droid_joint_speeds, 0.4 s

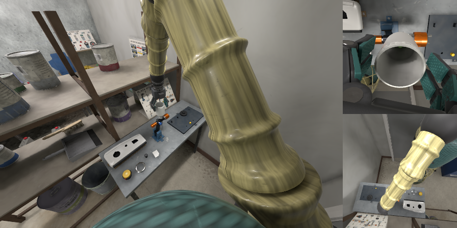R joints 140 -11 -4 100 17 -42 161, 767 -158 296, 0 0 -100, 18 -98 0, 84. Torso joints 761. Base. Head -19 42. Camera 129 -27 801, 70 -24 -67, -32 -95 0

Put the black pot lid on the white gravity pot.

[0.10, 0.03, 0.00, 0.00, -0.05, -0.10, -0.10, 0.60, 0.000, 0.000, 0.000, 0.000, 0.00, 0.00]
